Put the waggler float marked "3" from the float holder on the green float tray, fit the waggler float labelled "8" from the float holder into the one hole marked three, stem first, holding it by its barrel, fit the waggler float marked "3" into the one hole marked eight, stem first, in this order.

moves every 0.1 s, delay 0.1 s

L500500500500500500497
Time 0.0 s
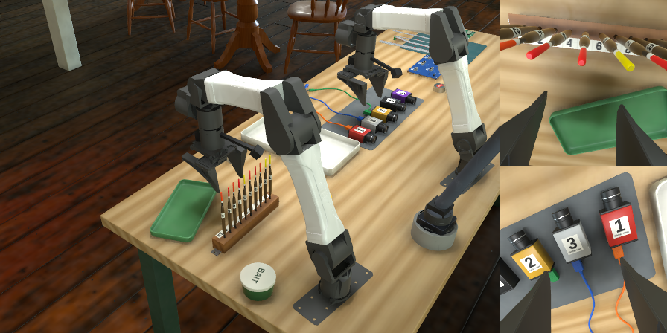C535 R591683593501600498429499430075 L483685491502600500427501432075

L499495502502500503500
L498486504505499507490
L500472506508498512500
L504455505513497517490
L513440503516496521500
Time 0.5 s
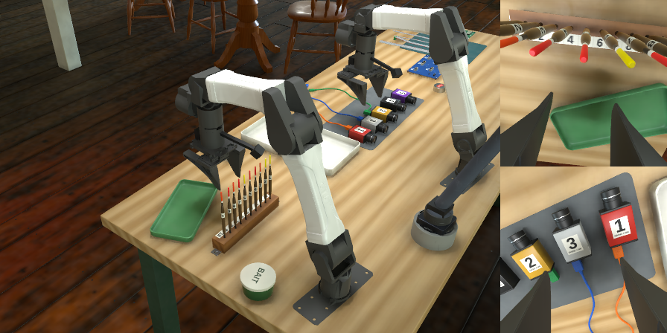C535 R591683593501600498429499430075 L483681492496600504428500431053

L521433498519496524491
L528438492519495524500
L534450487519494523492
L536467483518493522500
L536483481517493521491
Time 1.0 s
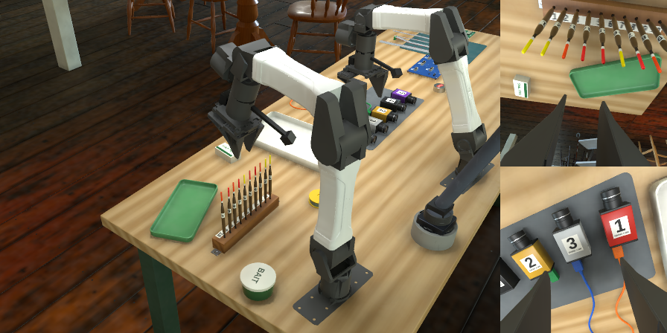C535 R591683593501600498429499430075 L495659489469591528429498429036

L534499482517493521500
L531512484518492521490
L527527488519492521500
L522541493521491521497
L515550499524491523500
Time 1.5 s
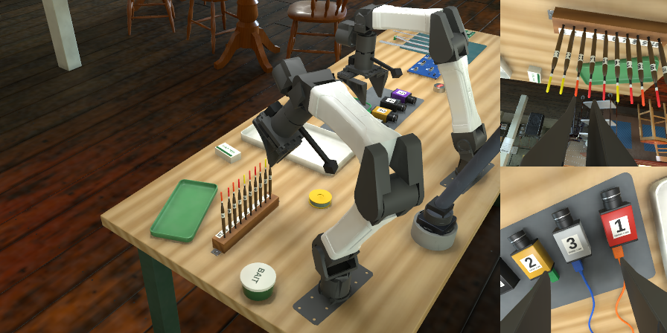C535 R591683593501600498429499430075 L511665481451576543430496428014

L507553504528490525500
L496542510529489525500
L486525515527489523500
L481508518523490517500
L482496519518493510500
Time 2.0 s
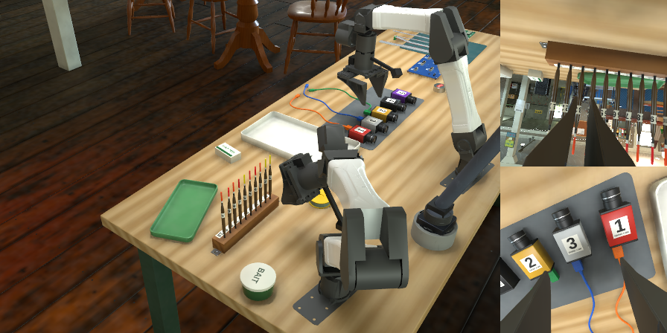C535 R591683593501600498429499430075 L514687479434552554434494425014

L487493517
L492494512507498503500
hold
L496500504
hold
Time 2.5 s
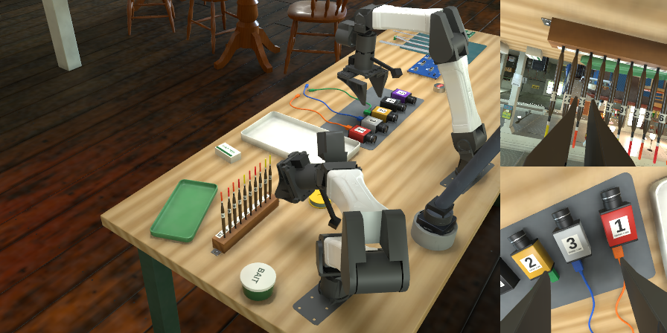C535 R591683593501600498429499430075 L512685484431544557436500423014

L497502500
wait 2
L496504500
L494505502499499501500
L489506506498499502500
L484506511498498503500
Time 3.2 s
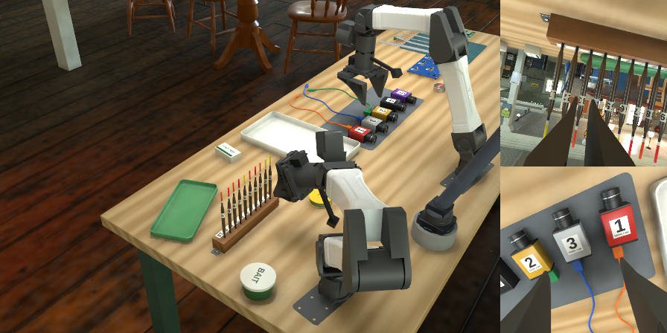C535 R591683593501600498429499430075 L510685484429543556438499422014

L482507515498499503500
L482507516
L483507516
L485507515
L488505514
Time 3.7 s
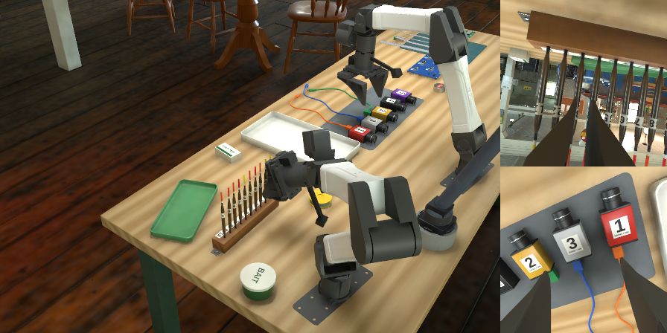C535 R591683593501600498429499430075 L503688487426543551441495420014

L492504513
L496503511
L496500508
L497500505
hold
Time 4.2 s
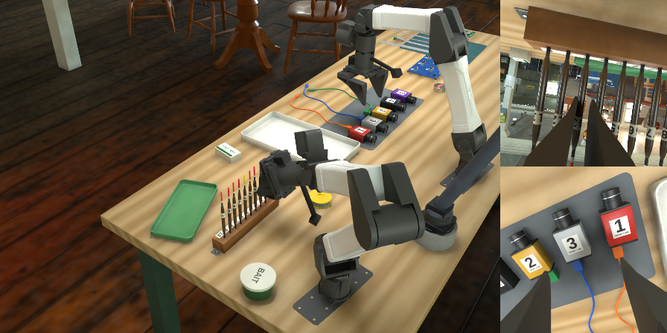C535 R591683593501600498429499430075 L501688491427542554439496421014

hold
hold
hold
L500504500499501500497
hold
hold
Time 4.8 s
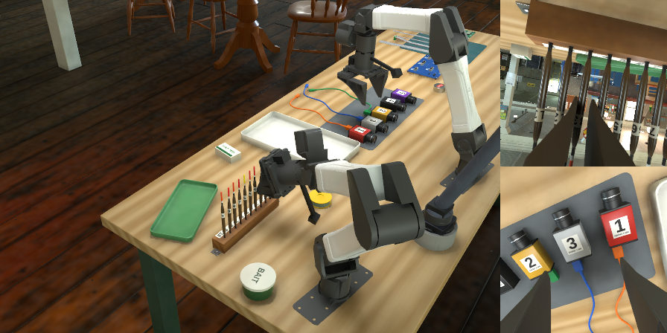C535 R591683593501600498429499430075 L501688491427542554439496421011

L500504500499500500497
hold
L499504498499500500497
hold
hold
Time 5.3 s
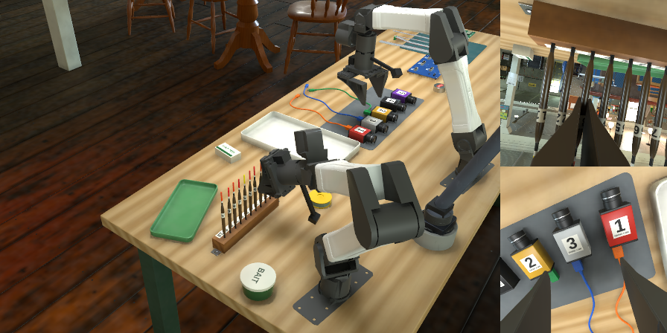C535 R591683593501600498429499430075 L501688492428542555438497421007

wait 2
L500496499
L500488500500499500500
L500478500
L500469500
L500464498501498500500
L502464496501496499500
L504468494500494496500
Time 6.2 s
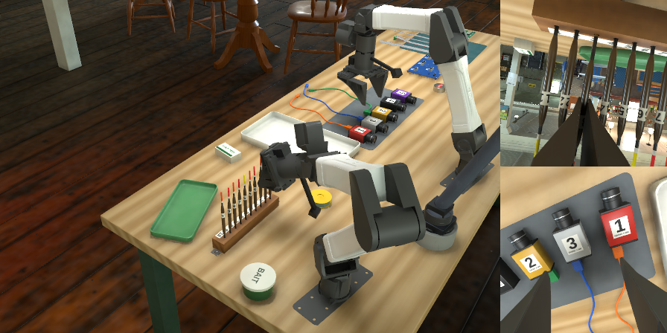C535 R591683593501600498429499430075 L502681492428542555438497421007

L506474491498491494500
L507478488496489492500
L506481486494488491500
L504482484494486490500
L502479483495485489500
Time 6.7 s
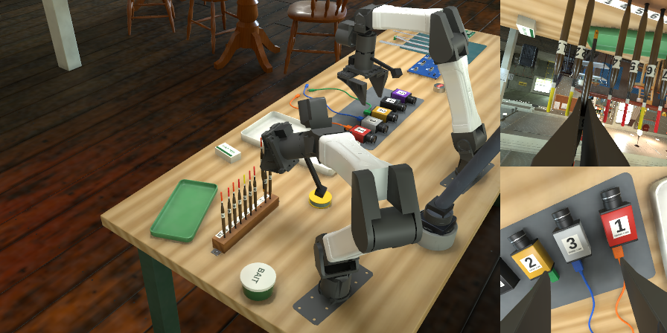C535 R591683593501600498429499430075 L503670492427546550445502417007

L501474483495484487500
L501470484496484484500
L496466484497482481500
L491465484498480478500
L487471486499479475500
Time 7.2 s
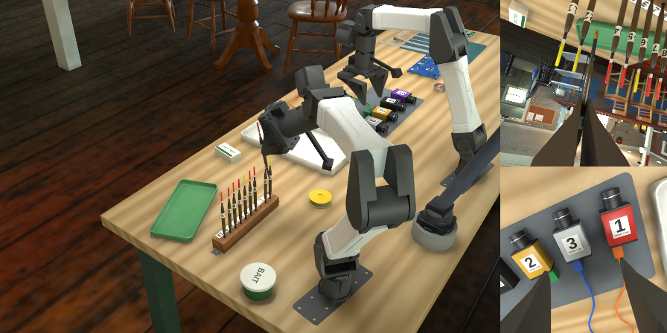C535 R591683593501600498429499430075 L502656490427557537461508408007

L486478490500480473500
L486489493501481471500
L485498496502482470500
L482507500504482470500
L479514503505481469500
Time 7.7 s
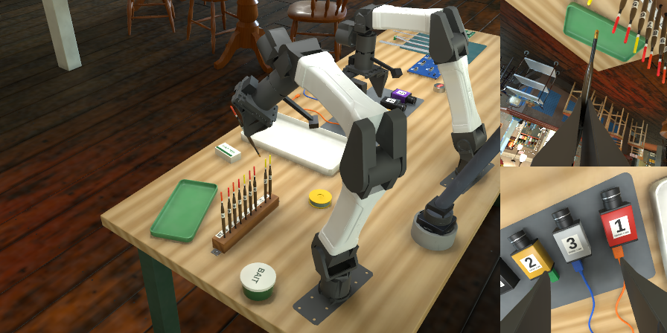C535 R591683593501600498429499430075 L491646488436574521490519402007

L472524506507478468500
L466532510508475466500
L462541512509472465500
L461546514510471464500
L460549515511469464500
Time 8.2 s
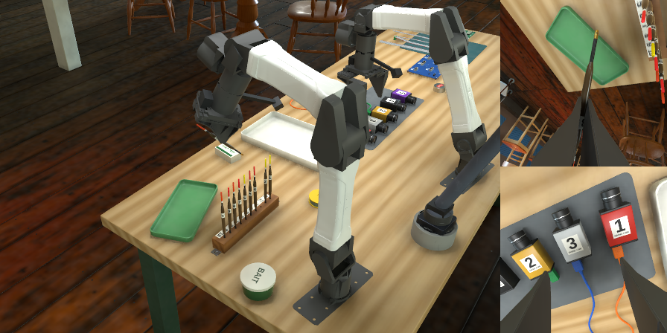C535 R591683593501600498429499430075 L476656490461591511526522406007

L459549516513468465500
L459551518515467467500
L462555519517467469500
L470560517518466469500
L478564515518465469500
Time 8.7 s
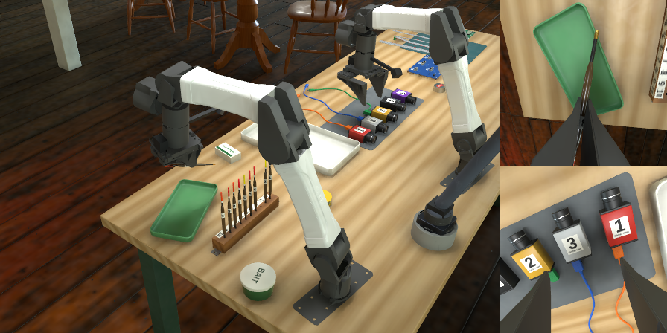C535 R591683593501600498429499430075 L459677493494599514565514426007

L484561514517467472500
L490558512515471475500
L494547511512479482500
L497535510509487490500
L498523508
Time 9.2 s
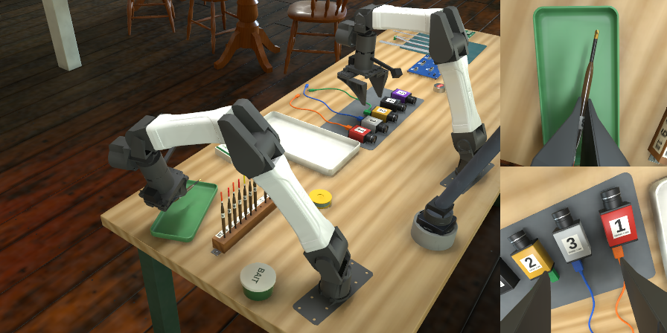C535 R591683593501600498429499430075 L455698495516594529588499453007

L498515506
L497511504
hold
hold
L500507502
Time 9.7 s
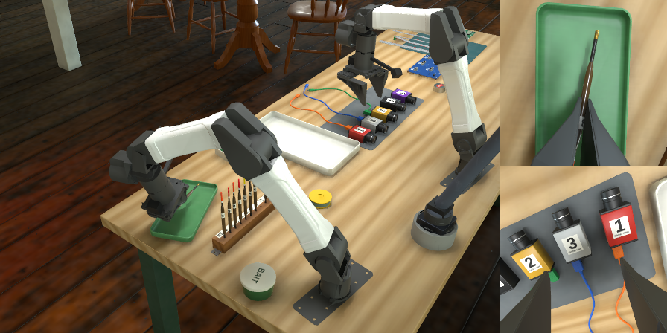C535 R591683593501600498429499430075 L454701496516593533590500456007

hold
hold
L503509500501500499500
L504512499500500500500
L505516498
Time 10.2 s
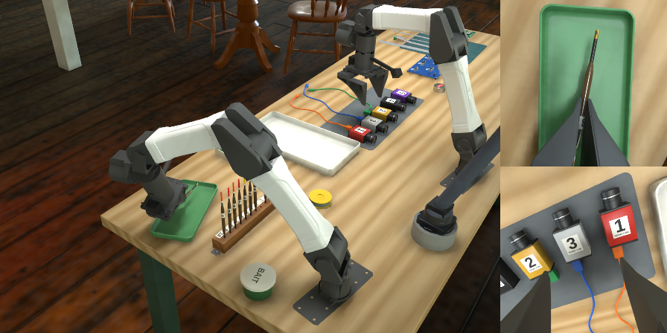C535 R591683593501600498429499430075 L454703496515593533590501456007

L504516498
L502514499501500502500
L500512500
hold
L498504501
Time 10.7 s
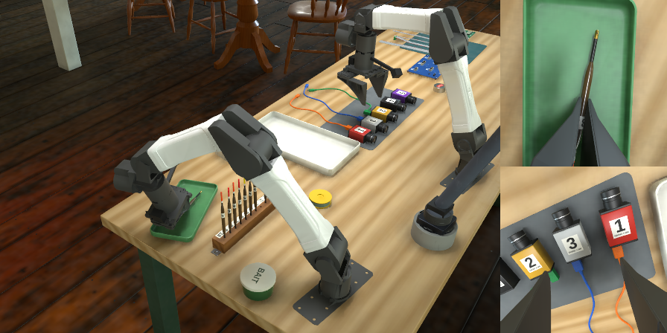C535 R591683593501600498429499430075 L456708496516593532590500456007

hold
hold
hold
hold
L501501499500500500508
hold
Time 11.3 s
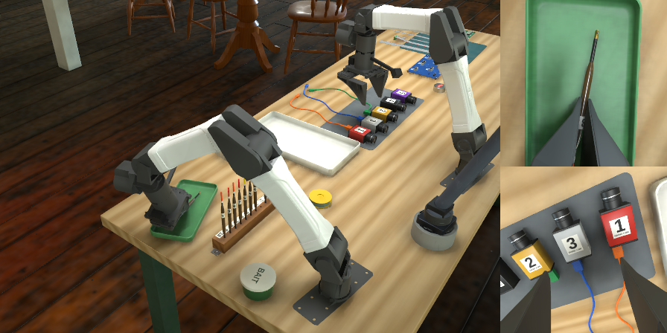C535 R591683593501600498429499430075 L455708496515593533590502456007

hold
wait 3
L500490500500500501500
L499479500501500502500
L498469497500502505500
L497459492499505509500
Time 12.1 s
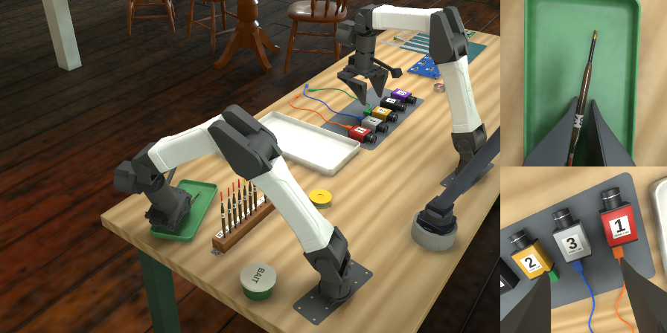C535 R591683593501600498429499430075 L456708496516593533590500456015

L496452483498513517500
L497449472497520525500
L499450458495526530500
L502455445494530531500
L507464437492530530500
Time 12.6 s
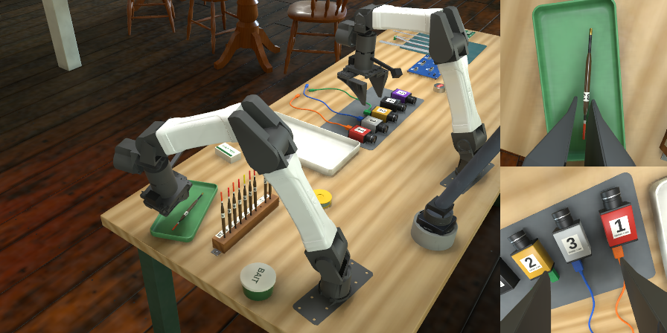C535 R591683593501600498429499430075 L456691488498595531577520440015

L509472436491529528500
L511479440491528526500
L514483445491526526500
L517486450491526527500
L522488453491526529500
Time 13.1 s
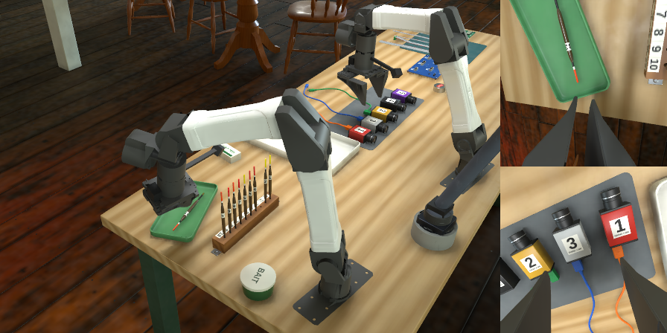C535 R591683593501600498429499430075 L461682467478594526549534420015

L527490460492526530500
L530492467493525531500
L531497475492525532500
L532502482490524532500
L531505492490523532500
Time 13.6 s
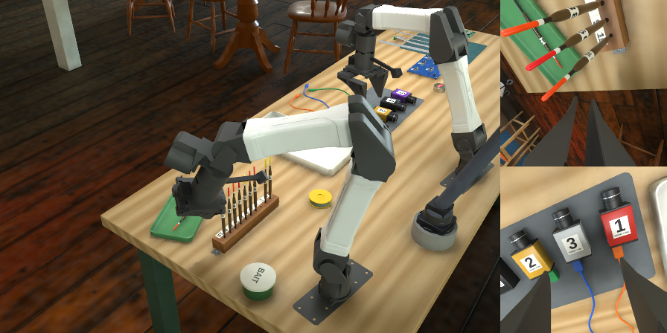C535 R591683593501600498429499430075 L475680455456585528514537408015

L529506500490523533500
L527506510490523535500
L524506517491523537500
L519505521492524538500
L513504520492523538500
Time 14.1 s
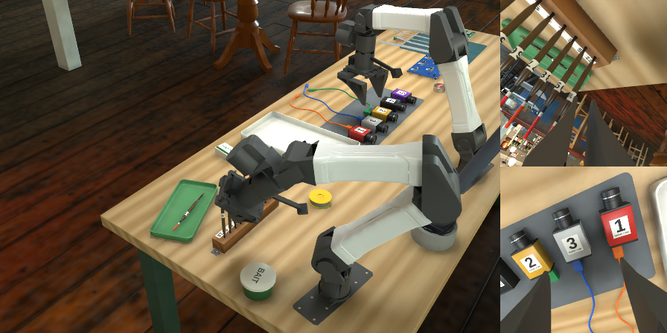C535 R591683593501600498429499430075 L490683459435566539473527408015

L507502517490523536500
L502500514488523535500
L497499511488519530500
L492501509489514523500
L489502506491508515500
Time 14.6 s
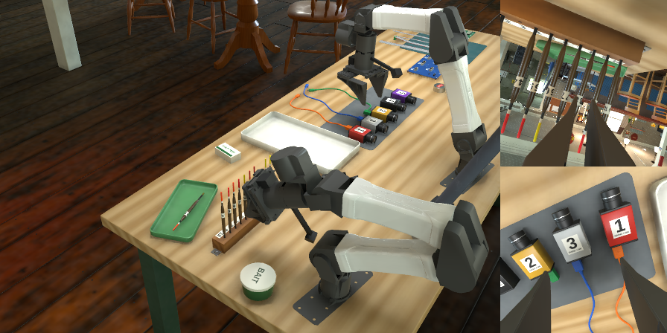C535 R591683593501600498429499430075 L494685466429546553442503419015

L488501504
hold
L492500502
hold
hold
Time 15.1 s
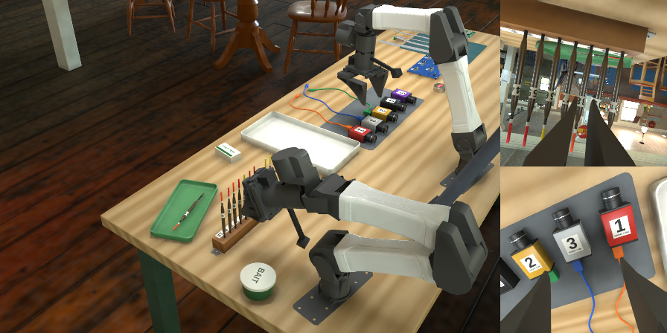C535 R591683593501600498429499430075 L492685467427543554439496421015

hold
hold
L497505502499501501500
L495506504
L491508507
L489510510499501500500
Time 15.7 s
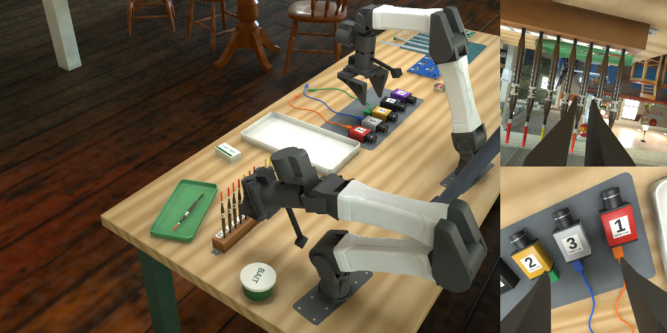C535 R591683593501600498429499430075 L491685468427543554439495421015

L487510511
L487508510
L488505509
L491502507
L493501506
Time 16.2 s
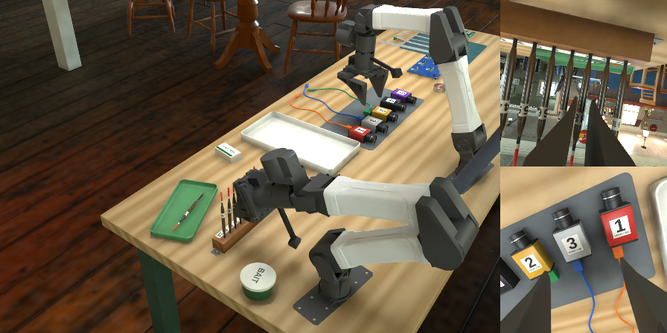C535 R591683593501600498429499430075 L487689470428545553439495421015

L495501504
hold
hold
hold
hold
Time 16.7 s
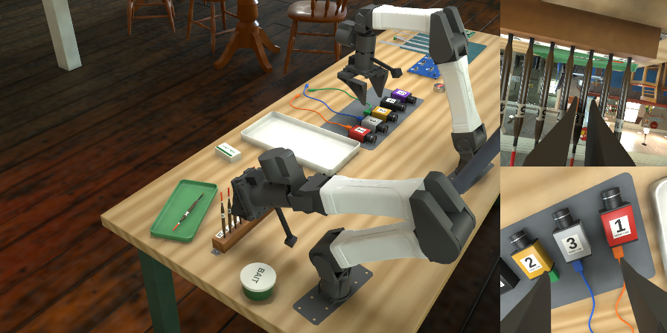C535 R591683593501600498429499430075 L486688471427543554439495421015

L500504500500501500497
hold
L501505500499501500497
hold
L500505500499501500497
hold
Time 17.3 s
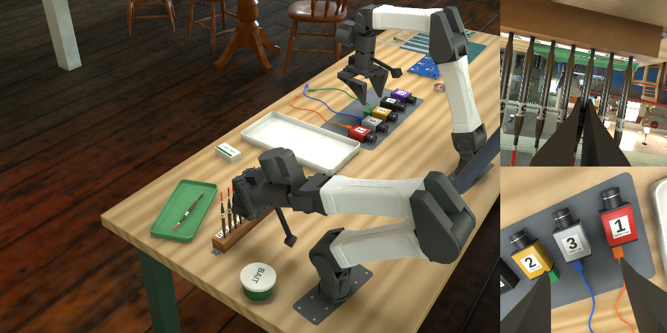C535 R591683593501600498429499430075 L486687471427542554439495421007

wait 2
L499496499500500500500
L499487499
L499479499
L499471498
L501466497500499501500
L504467496500498501500
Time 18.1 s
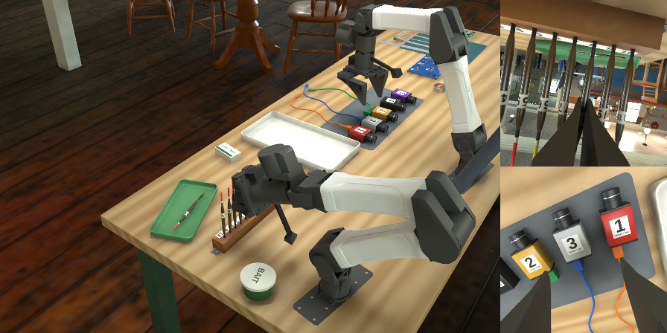C535 R591683593501600498429499430075 L485683472427543554439495421007

L511473495500497500500
L518481493500496499500
L525490495
L528495497499497497500
L527498504498497497500
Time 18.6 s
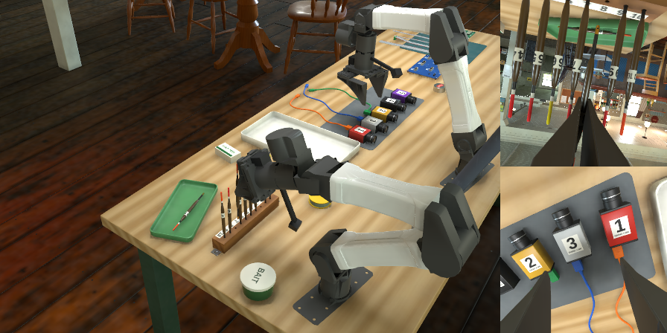C535 R591683593501600498429499430075 L490674472427540555438496421007

L524497511498497497500
L521491519501496499500
L518485525504495500500
L513484527
L507484526
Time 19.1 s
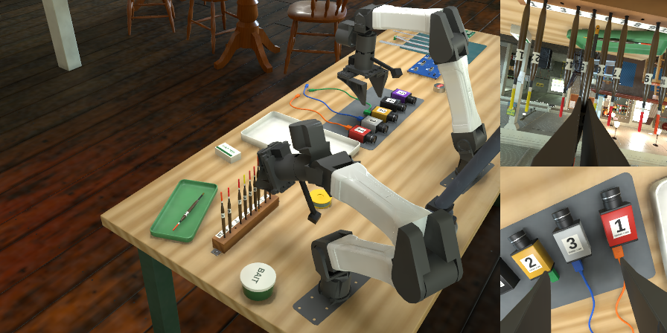C535 R591683593501600498429499430075 L502674480432543559433497426007

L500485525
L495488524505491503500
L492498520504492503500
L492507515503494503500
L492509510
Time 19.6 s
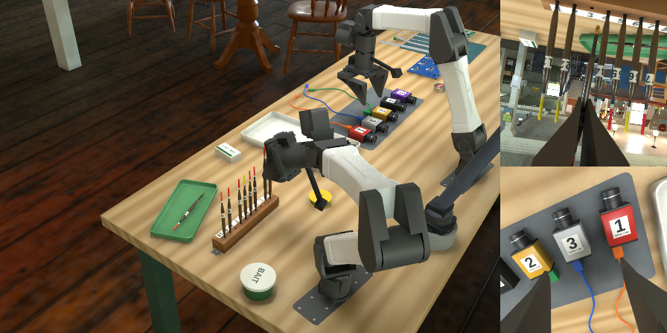C535 R591683593501600498429499430075 L504675488429544555437495423007

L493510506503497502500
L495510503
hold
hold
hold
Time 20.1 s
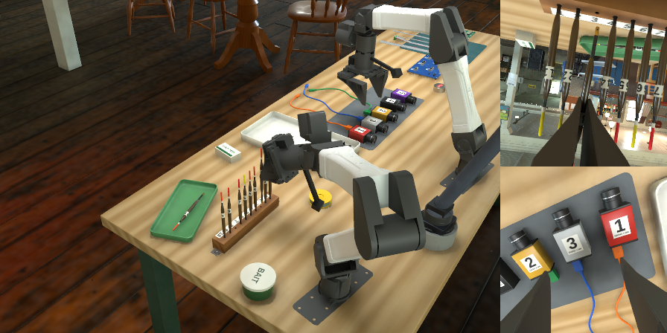C535 R591683593501600498429499430075 L502677491427542554439496421007

hold
hold
L499506499500500501500
L500509499500500502500
L500513499500501502500
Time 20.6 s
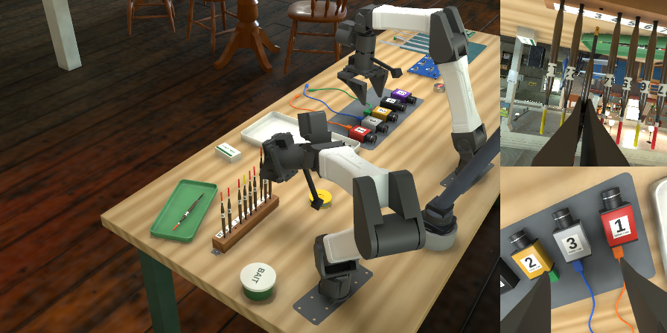C535 R591683593501600498429499430075 L502677491427541555438496421007

L500513499500501503500
L499509499
hold
L498500501
hold
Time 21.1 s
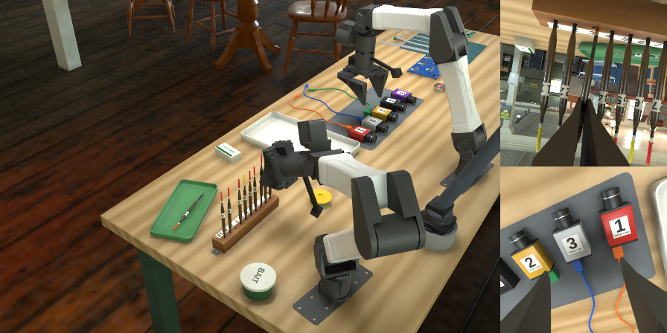C535 R591683593501600498429499430075 L503681491428541555438495422007

hold
L499500499
hold
L500504499
L500507499500499500500
L500509499
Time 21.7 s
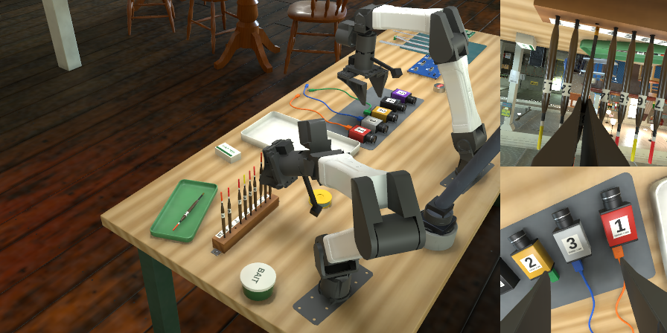C535 R591683593501600498429499430075 L503681491427540556438495422007

L500509499
L500509500
L500510499
hold
L500508498
